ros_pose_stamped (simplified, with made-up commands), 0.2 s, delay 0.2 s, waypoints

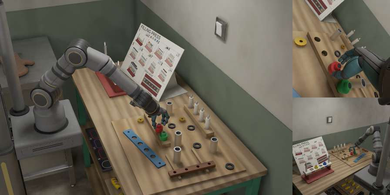R 513 -150 71, 0 0 -100, 94 34 0, 34, tips 13 16 105, 18 62 105, 4 63 105. Base. Camera -32 -1399 1085, 30 79 -54, 93 -36 0
pose: {position: {x: 0.5132, y: -0.1495, z: 0.0705}, orientation: {x: -0.575, y: -0.818, z: -0.002, w: 0.001}}
gripper: {position: 0.0341}
thumb: {thumb_x: 0.0129, thumb_y: 0.0159, thumb_z: 0.1049}
index: {index_x: 0.0177, index_y: 0.0624, index_z: 0.1051}
middle: {middle_x: 0.0035, middle_y: 0.0628, middle_z: 0.1054}
base: {forward: 0.0000, left: 0.0000, turn_left: 0.000}

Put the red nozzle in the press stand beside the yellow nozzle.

pose: {position: {x: 0.5134, y: -0.1499, z: 0.0700}, orientation: {x: -0.576, y: -0.818, z: -0.001, w: 0.003}}
gripper: {position: 0.0237}
thumb: {thumb_x: 0.0129, thumb_y: 0.0229, thumb_z: 0.1049}
index: {index_x: 0.0177, index_y: 0.0584, index_z: 0.1051}
middle: {middle_x: 0.0035, middle_y: 0.0578, middle_z: 0.1054}
base: {forward: 0.0002, left: 0.0000, turn_left: 0.000}
